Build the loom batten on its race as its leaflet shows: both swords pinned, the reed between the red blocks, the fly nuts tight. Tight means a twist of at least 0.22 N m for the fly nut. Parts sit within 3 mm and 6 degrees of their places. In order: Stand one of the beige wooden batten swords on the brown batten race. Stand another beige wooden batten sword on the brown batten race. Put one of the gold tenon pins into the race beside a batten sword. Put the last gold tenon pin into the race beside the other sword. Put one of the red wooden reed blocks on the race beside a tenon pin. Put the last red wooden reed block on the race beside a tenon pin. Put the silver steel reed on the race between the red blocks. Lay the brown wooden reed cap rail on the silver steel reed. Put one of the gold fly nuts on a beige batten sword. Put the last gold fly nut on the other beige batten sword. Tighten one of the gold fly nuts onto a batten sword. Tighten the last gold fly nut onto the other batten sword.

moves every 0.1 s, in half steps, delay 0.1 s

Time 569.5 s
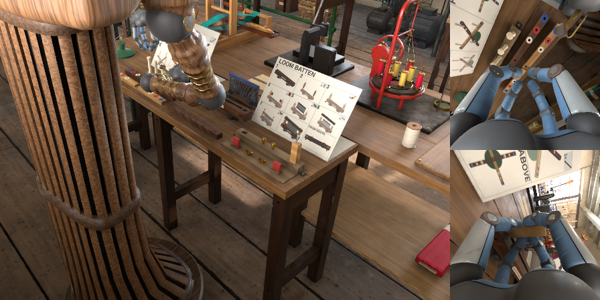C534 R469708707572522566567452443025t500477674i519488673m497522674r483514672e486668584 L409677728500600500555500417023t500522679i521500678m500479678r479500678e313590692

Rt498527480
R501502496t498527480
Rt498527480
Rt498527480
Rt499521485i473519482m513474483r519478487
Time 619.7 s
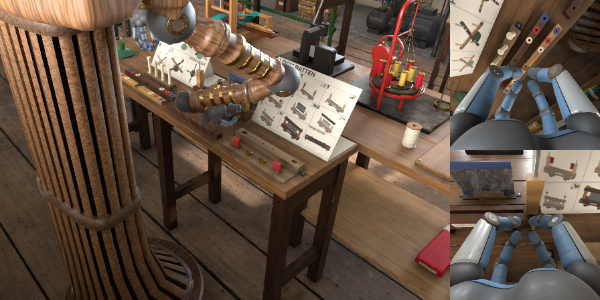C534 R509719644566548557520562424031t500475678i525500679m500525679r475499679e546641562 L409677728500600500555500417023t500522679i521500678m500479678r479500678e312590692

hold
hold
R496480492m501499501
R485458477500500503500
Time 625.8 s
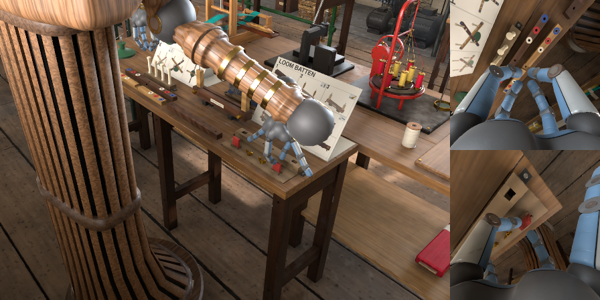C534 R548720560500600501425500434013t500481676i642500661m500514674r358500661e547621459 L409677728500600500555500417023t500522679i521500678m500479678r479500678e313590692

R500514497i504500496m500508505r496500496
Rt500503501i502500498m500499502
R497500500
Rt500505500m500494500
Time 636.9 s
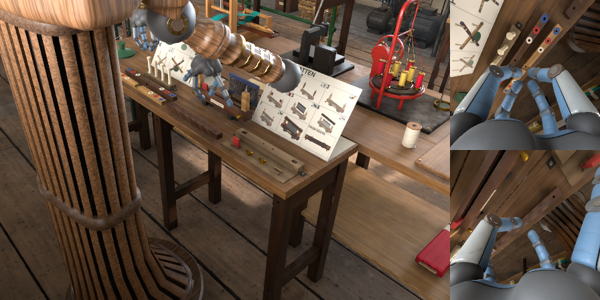C534 R485698639499600502426501433026t500477679i646500658m500523679r355500658e550639557 L409677728500600500555500417023t500522679i521500678m500479678r479500678e312590692

R571510386
R571512386t500499500m500501499
R575518389
R571526393m500501500
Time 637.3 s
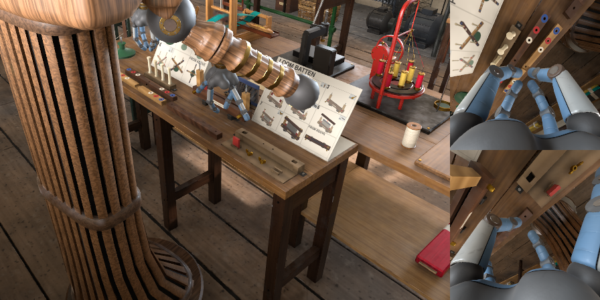C534 R500701615499600502426501433027t500476679i646500658m500523678r355500658e558638528 L409677728500600500555500417023t500522679i521500678m500479678r479500678e312590692

R560542412
R546552437
R528544461
R517530477
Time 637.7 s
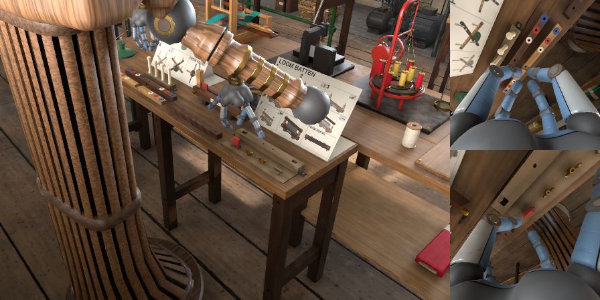C534 R510709602499600501426500433028t500476679i646500658m500524679r355500658e559636510 L409677728500600500555500417023t500522679i521500678m500479678r479500678e312590692

R508518489
R505510494
hold
hold
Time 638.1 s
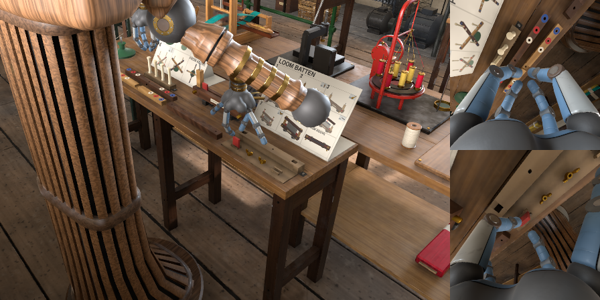C534 R512713600499600500426500433028t500476679i646500658m500524679r355500658e558636506 L409677728500600500555500417023t500522679i521500678m500479678r479500678e312590692

hold
hold
hold
R498500499
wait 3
R498522499
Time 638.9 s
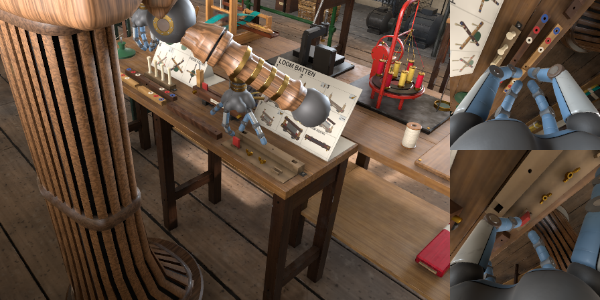C534 R512713600500600500426500433028t500476679i646500658m500524679r355500658e558637507 L409677728500600500555500417023t500522679i521500678m500479678r479500678e312590692

R498542499
R497544498
R500532497501500498500
R500520497
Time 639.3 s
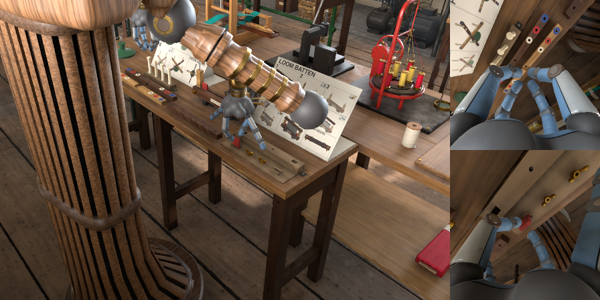C534 R511720600499600500426500433028t500476679i646500658m500524679r355500658e557639507 L409677728500600500555500417023t500522679i521500678m500479678r479500678e312590692

R501510498t500502500m500497500
Rt500504500m500495500
R500500497t500504500m500495500
Rt500504500m500494500
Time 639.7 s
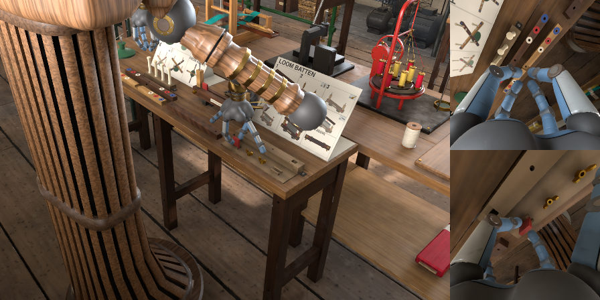C534 R511723600500600500426500433022t500479679i646500658m500521679r355500658e556640507 L409677728500600500555500417023t500522679i521500678m500479678r479500678e312590692

Rt500504500m500494500
Rt500504500m500494499
Rt500505500m500494499
Rt500505500m500494500
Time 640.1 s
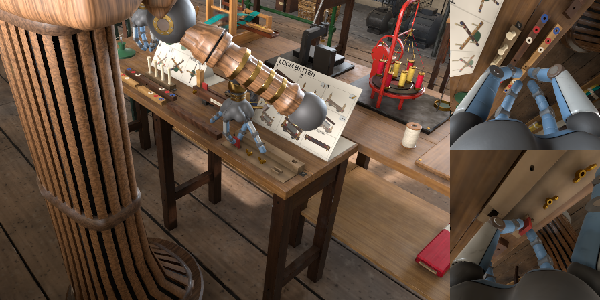C534 R511723600500600500426500433012t500483679i646500658m500515679r355500658e556640507 L409677728500600500555500417023t500522679i521500678m500479678r479500678e312590692

Rt500505500m500495500
Rt500505496i499500501m500491494r501500501
Rt500516488i494500505m500474480r506500505
Rt500526480i492500506m500461467r508500506
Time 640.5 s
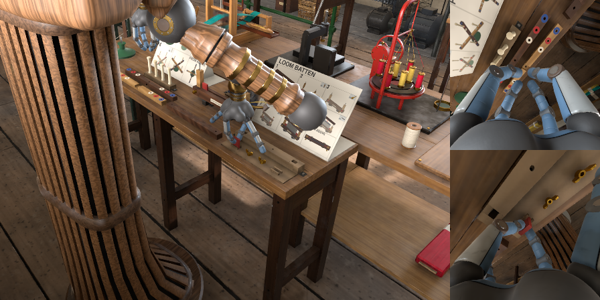C534 R511723600500600500426500433006t500487679i645500658m500512680r355500658e556640507 L409677728500600500555500417023t500522679i521500678m500479678r479500678e312590692

Rt500528479i492500506m500460465r508500506
Ri492500506m500461466r508500506
Ri492500505r508500505
Ri492500505r508500505
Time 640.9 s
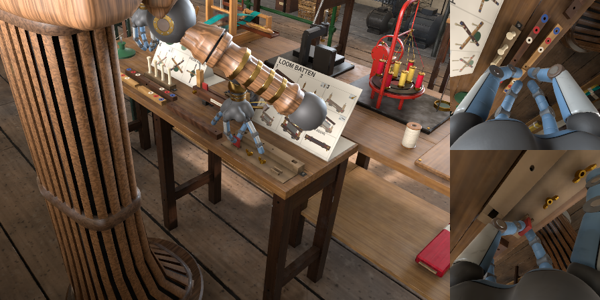C534 R511723600500600500426500433003t500488677i635500666m500510678r365500666e556640507 L409677728500600500555500417023t500522679i521500678m500479678r479500678e312590692

Ri492500505r508500505
R500498497i492500505r508500505
R500490497i492500504r508500505
R500478497i492500504r509500504e502500501
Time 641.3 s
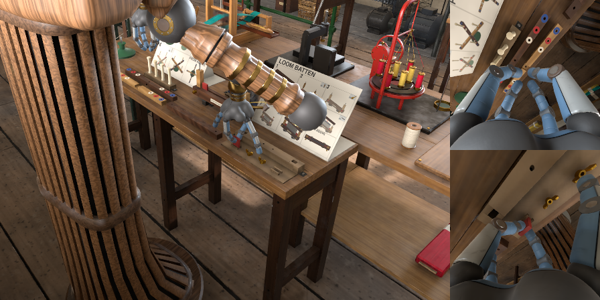C534 R511723600500600500426500433003t500488677i626500672m500510678r374500672e556640507 L409677728500600500555500417023t500522679i521500678m500479678r479500678e312590692

R501466498i493500504r508500504
R501456498
R495446504
R488440516
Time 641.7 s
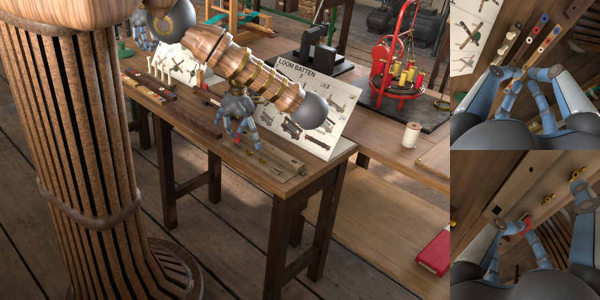C534 R511716600500600501426500433003t500488677i618500676m500510678r384500677e557638507 L409677728500600500555500417023t500522679i521500678m500479678r479500678e312590692

R471440546
R458446574
R457458595
R468470608
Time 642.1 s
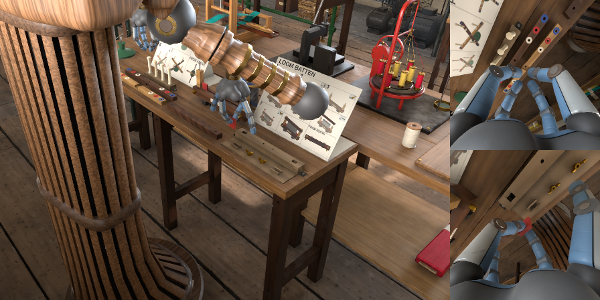C534 R504703613500600500426500433002t500488677i617500677m500510678r385500677e559637527 L409677728500600500555500417023t500522679i521500678m500479678r479500678e312590692

R485482615505500494500
R505490615511500488500
R528500607519500481500
R544510595525500476500
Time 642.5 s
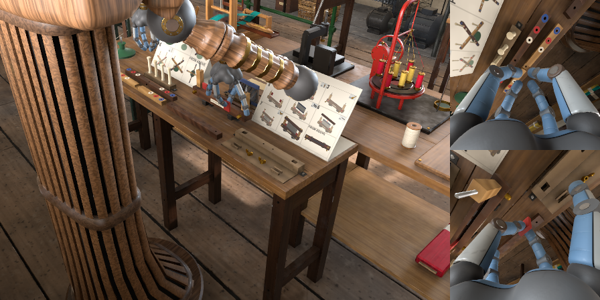C534 R503699638506600504426507433002t500488677i616500677m500510678r385500677e556634550 L409677728500600500555500417023t500522679i521500678m500479678r479500678e312590692

R546520576523500479500
R540526554516498485500
R530526530510498490500
R521522513
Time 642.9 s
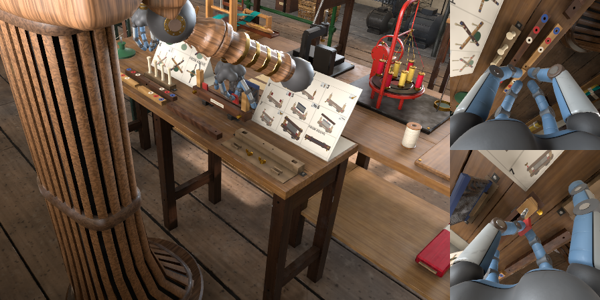C534 R512704654519597516428524435002t500488677i616500677m500510678r385500677e555633555 L409677728500600500555500417023t500522679i521500678m500479678r479500678e312590692

R512516504
R506508499503500500500
R502502497
hold
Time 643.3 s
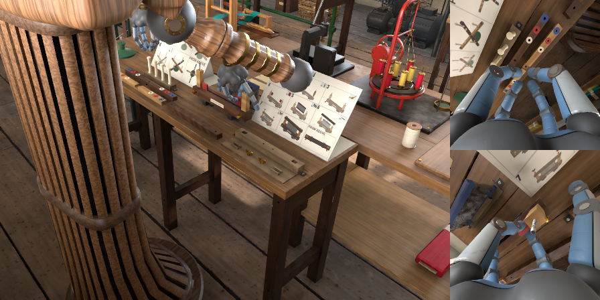C534 R514707656519597517428526435002t500488677i616500677m500510678r385500677e554634555 L409677728500600500555500417023t500522679i521500678m500479678r479500678e312590692

hold
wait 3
R501500498499502502500
R502504497499502504500t500527481i499500500m499460465
R502508497499502504500
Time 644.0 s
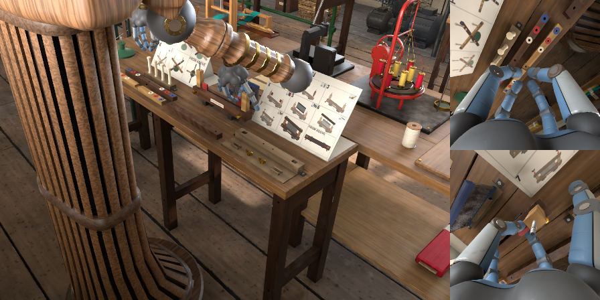C534 R514707656518597517428525436002t500488677i616500677m500510678r385500677e554634554 L409677728500600500555500417023t500522679i521500678m500479678r479500678e312590692

R502510497
R500508497
R496504495
hold
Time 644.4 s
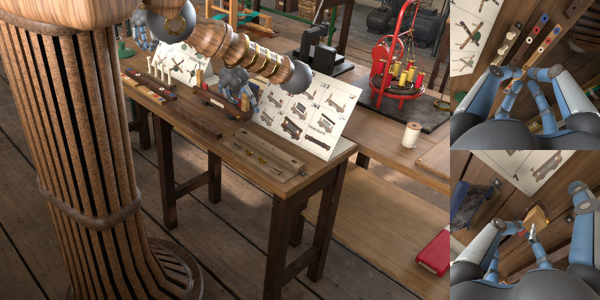C534 R514709656518597516427524436002t500488677i615500677m500510678r385500677e554635554 L409677728500600500555500417023t500522679i521500678m500479678r479500678e312590692

R498498493499500502500
R502500497492500507500
R508500503485500517500
R508500506482500521500
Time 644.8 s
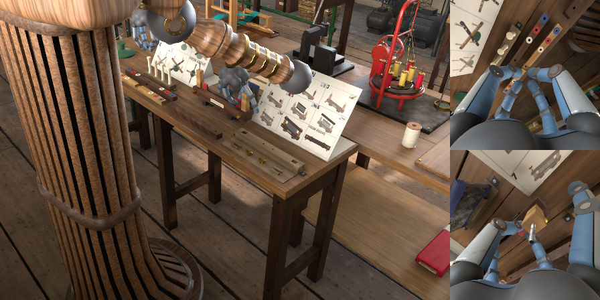C534 R514710656514598513426519435002t500488677i615500677m500510678r385500677e554635554 L409677728500600500555500417023t500522679i521500678m500479678r479500678e312590692

R508500506484500518500
R509502504487500515500
R507504500492500511500
R506506499494502508500
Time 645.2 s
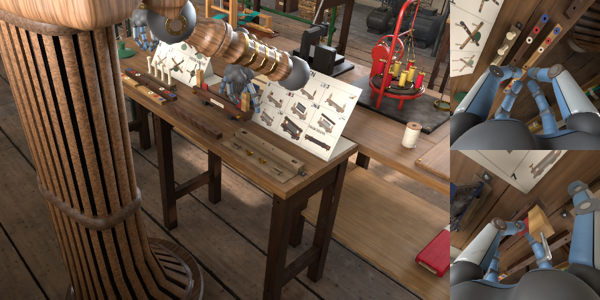C534 R515711657500600501425501434002t500488677i615500677m500510678r385500677e553634559 L409677728500600500555500417023t500522679i521500678m500479678r479500678e312590692

R505508496
R502510497499500502500
R502510497
R502506497
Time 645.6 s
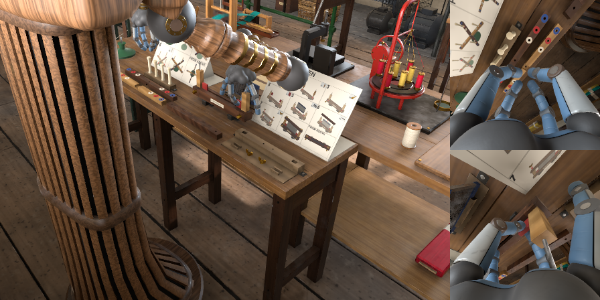C534 R516713657498600499425498434002t500488677i615500677m500510678r385500677e552635559 L409677728500600500555500417023t500522679i521500678m500479678r479500678e312590692

hold
hold
Rt500516490m500473481
R502498497t500503498m500495497
Rt500499500m500501500
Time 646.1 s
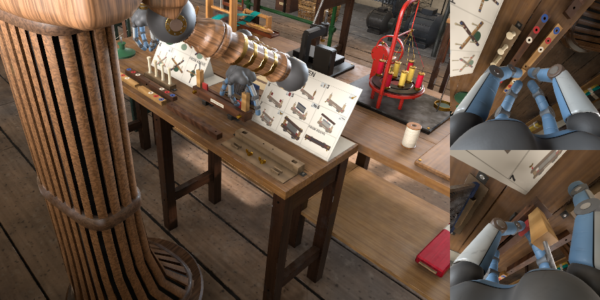C534 R516713657498600499425498434003t500488677i615500677m500510678r385500677e552635559 L409677728500600500555500417023t500522679i521500678m500479678r479500678e312590692

R501498496t500499500m500501500
Rt500498499m500501499
Rt500498499m500501499
Rt500492500i510500495m500509499r490500495
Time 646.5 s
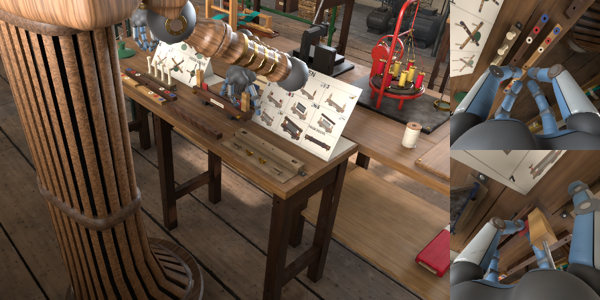C534 R516713657498600499425498434008t500485677i615500677m500513678r385500677e552635559 L409677728500600500555500417023t500522679i521500678m500479678r479500678e312590692

Rt500492501i517500491m500510500r483500491
R500496497i517500490m500508501r480500488
R500478497t500499501i516500489r484500489
R500452497i513500491m500501501r487500490
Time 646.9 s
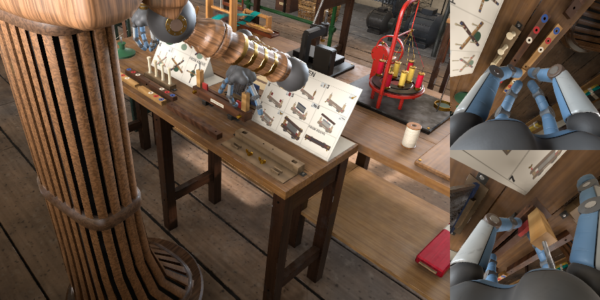C534 R516713657498600499425498434025t500477678i630500669m500522678r369500669e552635559 L409677728500600500555500417023t500522679i521500678m500479678r479500678e312590692

R500420500i509500493r491500493
R498394503i506500495r494500495
R490388517i504500497
R478396536e499444559
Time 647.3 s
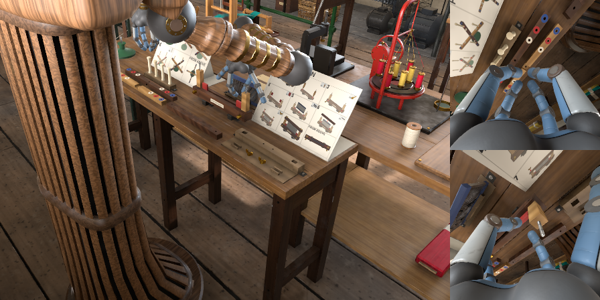C534 R516697657498600499425498434025t500478678i643500660m500523679r356500659e555629560 L409677728500600500555500417023t500522679i521500678m500479678r479500678e312590692

R474422543r499500499
R478450536
R487476521
R496490505
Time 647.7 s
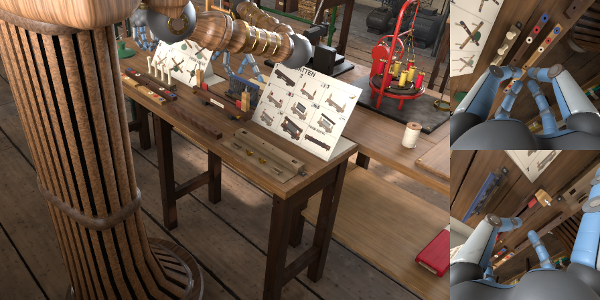C534 R511680666498600499425498434025t500478678i646500658m500523679r354500658e554620571 L409678728500600500555500417023t500522679i521500678m500479678r479500678e312590692

hold
hold
hold
hold
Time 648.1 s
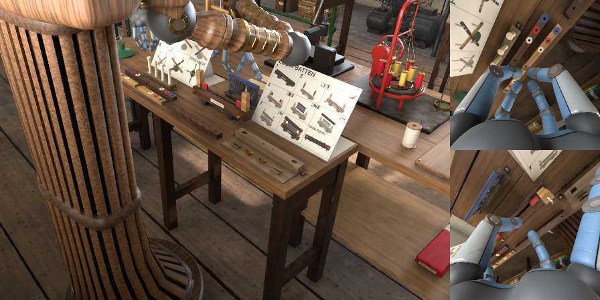C534 R511679667498600499425498434025t500478678i646500658m500523679r354500657e554619572 L409677728500600500555500417023t500522679i521500678m500479678r479500678e312590692

Rt500497501i499500501m500502501r501500501
Rt500480506i492500506m500520506r508500506
Rt500454508i480500514m500550508r520500514
Rt500438504i471500517m500571502r529500518
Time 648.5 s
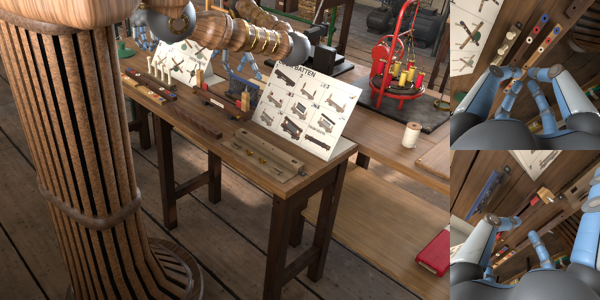C534 R510679667498600499425498434037t500471681i643500660m500528681r356500659e554619572 L409677728500600500555500417023t500522679i521500678m500479678r479500678e312590691

Rt500442496i473500514m500566494r527500515
Rt500459492
Rt500477493
Rr503500501
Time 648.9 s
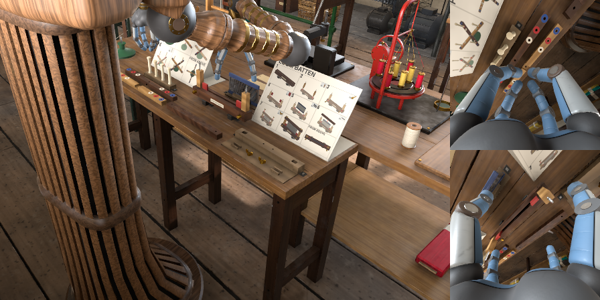C534 R511679667498600499425498434192t500395681i611500678m500607680r388500678e554619572 L409677728500600500555500417023t500522679i521500678m500479678r479500678e312590692

Rt500496499
R501498498500502500500t500511500i496500500m500497499r505500500
R502500504500512500500t500515501i490500500m500491500r510500500
R505500514500524500500t500512500i488500500m500489500r511500500
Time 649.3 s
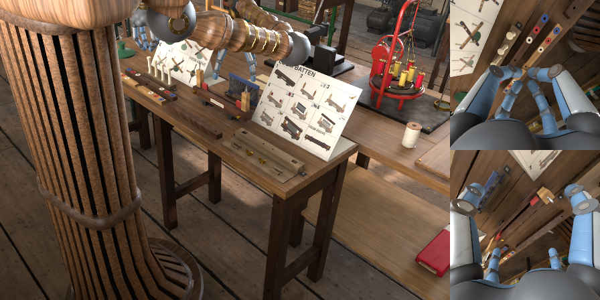C534 R511679667498600499424498435195t500392679i609500679m500608679r392500679e553619572 L409677728500600500555500417023t500522679i521500678m500479678r479500678e312590692

R506500522501538498500t500507500i489500500m500489500r511500500
R510500527501546498500i489500500m500490500r511500500
R510500530501550498500t500504500i489500500m500490500r511500500
R511500533501554498500t500505500i489500500m500490500r511500500e481500529
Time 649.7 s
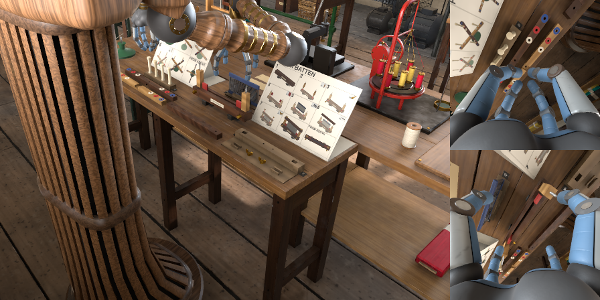C534 R512679673498600499408498461166t500406679i592500679m500592679r408500679e550621577 L409677728500600500555500417023t500522679i521500678m500479678r479500678e312590692

R511502533500554500500t500507500i489500500m500490500r511500500e482496531
R511500533500552500500t500507500i489500500m500490500r511500500e480500530
R509500532501552498500t500508500i489500500m500489500r511500500
R509500532501554498500t500508500i488500500m500489500r511500500
